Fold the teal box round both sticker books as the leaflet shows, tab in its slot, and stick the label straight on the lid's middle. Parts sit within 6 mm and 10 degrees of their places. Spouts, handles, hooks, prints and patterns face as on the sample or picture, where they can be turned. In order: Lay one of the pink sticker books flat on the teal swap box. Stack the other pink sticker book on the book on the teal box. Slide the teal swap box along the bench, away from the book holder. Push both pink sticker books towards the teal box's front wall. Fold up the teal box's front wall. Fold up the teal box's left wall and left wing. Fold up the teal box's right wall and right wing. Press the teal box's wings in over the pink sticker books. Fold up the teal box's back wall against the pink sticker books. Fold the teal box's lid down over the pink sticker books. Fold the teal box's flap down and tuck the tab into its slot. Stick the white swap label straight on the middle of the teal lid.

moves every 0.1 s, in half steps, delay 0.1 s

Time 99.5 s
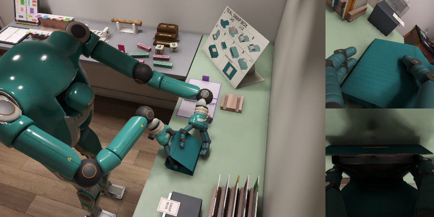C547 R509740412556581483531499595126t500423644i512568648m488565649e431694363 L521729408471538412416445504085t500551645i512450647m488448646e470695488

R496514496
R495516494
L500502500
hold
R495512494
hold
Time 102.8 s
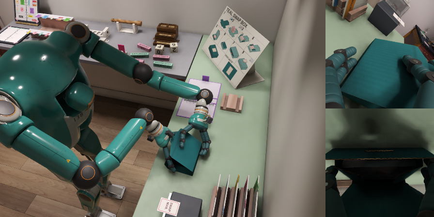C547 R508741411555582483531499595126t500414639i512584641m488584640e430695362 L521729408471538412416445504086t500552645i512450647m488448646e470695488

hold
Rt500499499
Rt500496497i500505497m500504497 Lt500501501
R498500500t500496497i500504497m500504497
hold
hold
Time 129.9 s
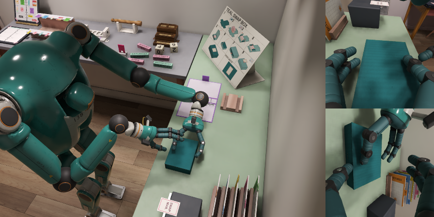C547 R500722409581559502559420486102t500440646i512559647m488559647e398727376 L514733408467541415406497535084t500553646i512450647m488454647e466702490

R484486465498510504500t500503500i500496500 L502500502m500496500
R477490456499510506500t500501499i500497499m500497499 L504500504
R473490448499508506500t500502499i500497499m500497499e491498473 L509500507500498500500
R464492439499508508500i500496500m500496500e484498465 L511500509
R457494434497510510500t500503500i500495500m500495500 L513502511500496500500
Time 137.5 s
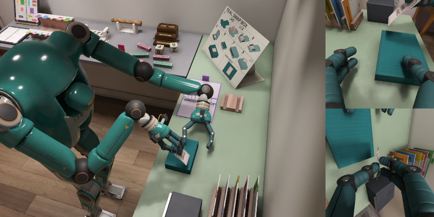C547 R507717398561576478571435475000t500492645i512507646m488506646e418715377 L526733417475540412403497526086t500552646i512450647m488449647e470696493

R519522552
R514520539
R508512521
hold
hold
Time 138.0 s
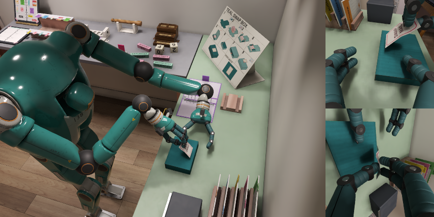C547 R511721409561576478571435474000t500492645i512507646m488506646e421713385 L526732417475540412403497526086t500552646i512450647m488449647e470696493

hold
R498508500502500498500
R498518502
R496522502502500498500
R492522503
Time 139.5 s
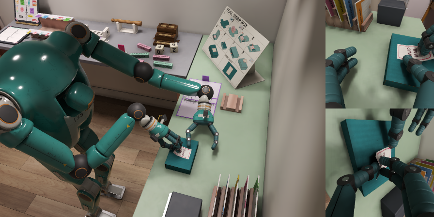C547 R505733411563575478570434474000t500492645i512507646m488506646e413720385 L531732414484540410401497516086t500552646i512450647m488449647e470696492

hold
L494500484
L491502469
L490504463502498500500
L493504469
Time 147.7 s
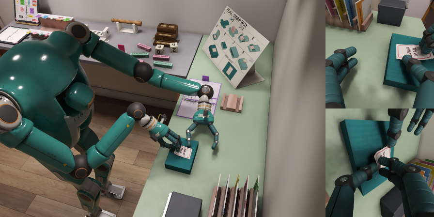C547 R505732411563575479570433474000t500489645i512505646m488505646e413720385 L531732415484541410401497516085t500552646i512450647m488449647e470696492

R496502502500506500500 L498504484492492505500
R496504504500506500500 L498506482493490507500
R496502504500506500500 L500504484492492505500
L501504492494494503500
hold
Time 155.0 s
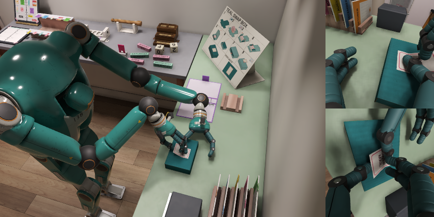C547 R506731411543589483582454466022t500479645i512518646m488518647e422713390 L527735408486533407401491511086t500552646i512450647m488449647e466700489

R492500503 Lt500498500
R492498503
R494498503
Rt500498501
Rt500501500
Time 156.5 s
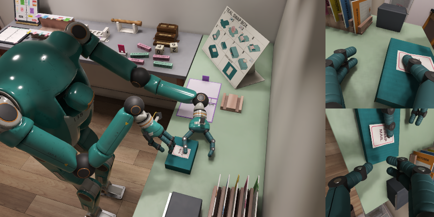C547 R494721402543588483582453466026t500478645i512520646m488521647e418716383 L527735408486533407401492512085t500552646i512450647m488449647e466701489

R481486454t500496500i500504500m500504500e504466403 L498502502502502496500
R482488458i500503500e497474428 L498500502
R484488461t500496500i500505500m500505500e491482447 L498496502502504498500
R486488465t500497500e490486457 L496492502500506500500
R492494477m500502500e491492473 L488492503500510500500t500501500
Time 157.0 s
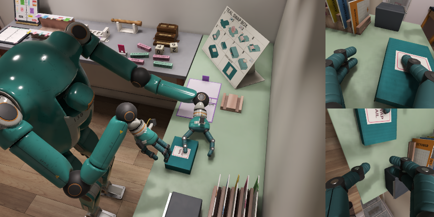C547 R489717390544588482582453466037t500473646i512526647m488526647e418709361 L526734408484534407401493514084t500550646i512450647m488449647e466701489

R495502490i500501500e495498488 L479500506500514500500
L483504508t500502500
R500502500 L488512505
L494518503
L498518500500498500500
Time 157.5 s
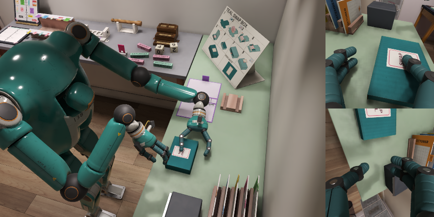C547 R488716388543588482582453466039t500471646i512528647m488528647e417708357 L522735409478534409402493521085t500552646i512450647m488449647e467700490

L498518502
hold
Lt500499500
hold
L498514500
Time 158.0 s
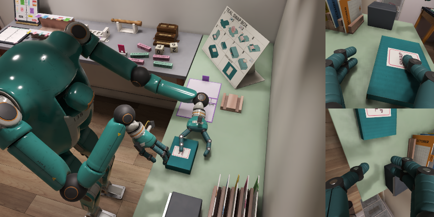C547 R488717388543588482582453466040t500471646i512528647m488528647e417708357 L522736410478533408402492520085t500552646i512450647m488449647e467700489

L498504500502502496500
L496494500502504496500
L490492499502508496500
L484494502500512496500
L484500502
L488508501500504500500t500501500
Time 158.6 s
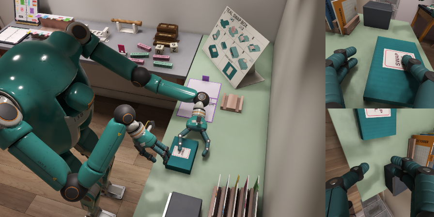C547 R488716388543588482582453466040t500471646i512528647m488528647e417708357 L520734410474534410404493526085t500551646i512450647m488449647e467700489

L494514501500500500500
L498516502500498500500
L502516502502496500500
L506516501502496500500
hold
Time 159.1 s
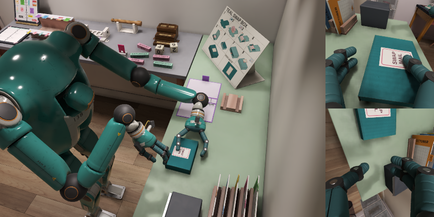C547 R488716388543588482582453466040t500471646i512528647m488528647e417707357 L519735410474533410404493526086t500553645i512450647m488449647e466701490

Lt500498500
Lt500496500
hold
Lt500495501
L504512500502498496500
L508512499502496496500t500494501
L512510499502494496500
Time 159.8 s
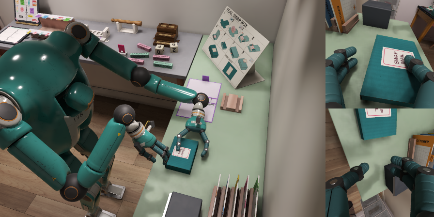C547 R488716388543588482582453466040t500471646i512528647m488528647e417708357 L520736410474533409403491524089t500556645i512450647m488449647e467700489

L512510499501494494500t500491501
L510508499t500490500
Lt500489500
Lt500489500
Lt500490501
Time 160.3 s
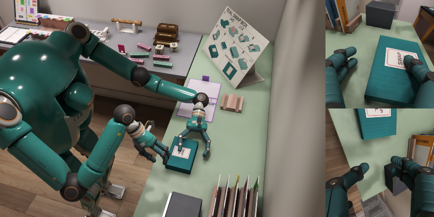C547 R488716388543588482582453466040t500471646i512528647m488528647e417708357 L522736409477533409403492522087t500553645i512450647m488449647e467700489

L504510502
L512512501502494496500t500490501
L520512500502488496500t500490500
L524512500502486496500
L526512497502486498500
L526512497502486496500
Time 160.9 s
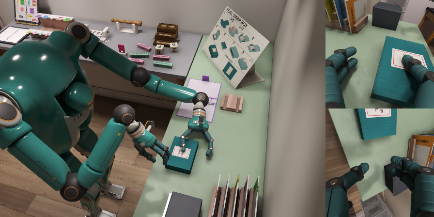C547 R488716388543588482582453466040t500471646i512528647m488528647e417708357 L525735409483533407401492515085t500551645i512450647m488449647e466701489

L524512498502486496500
L516512500
hold
Lt500493501
hold
hold
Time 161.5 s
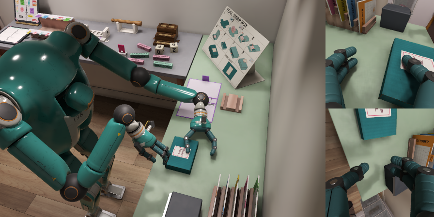C547 R488716388543588482582453466040t500471646i512528647m488528647e417708357 L529735409490533406401492508085t500551646i512450647m488449647e466701489

L504500502502500496500
L504484504502504496500t500493500
L507462513502510496500t500496500
L509444527502516498500t500503500
L509444549504516498500t500506500
L507454568504516496500
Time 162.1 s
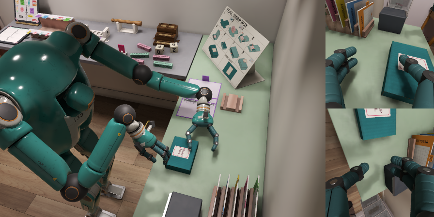C547 R488716388543588482582453466040t500471646i512528647m488528647e417708357 L530728412484535408401493515079t500546646i512450647m488449647e470697491

L508470576506514495500t500504500
L505480574506512495500
L504490558504510498500
L502496540504506498500
L500498520
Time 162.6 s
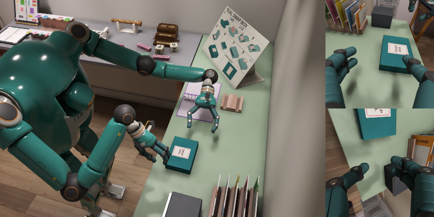C547 R488716388543588482582453466040t500471646i512528647m488528647e417708357 L532720430475540412403496526085t500552646i512450647m488449647e474691499

hold
L500502500
hold
hold
hold
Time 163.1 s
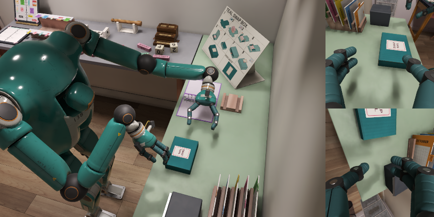C547 R488716388543588482582453466040t500471646i512528647m488528647e417708357 L532720433474541412404497527085t500552646i512450647m488449647e474691501

hold
hold
hold
hold
hold
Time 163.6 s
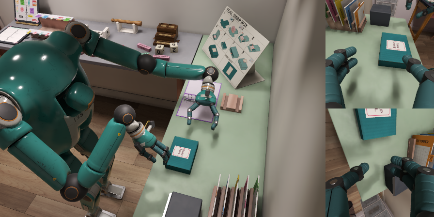C547 R488716388543588482582453466040t500471646i512528647m488528647e417708357 L532720433474541412404497527085t500552646i512450647m488449647e474691501

hold
hold
hold
hold
hold
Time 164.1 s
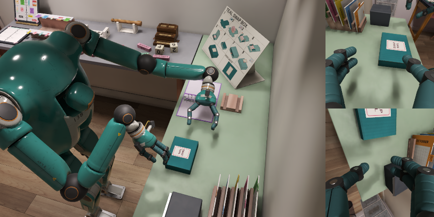C547 R488716388543588482582453466040t500471646i512528647m488528647e417708357 L532720433474541412404497527085t500552646i512450647m488449647e474691501

done
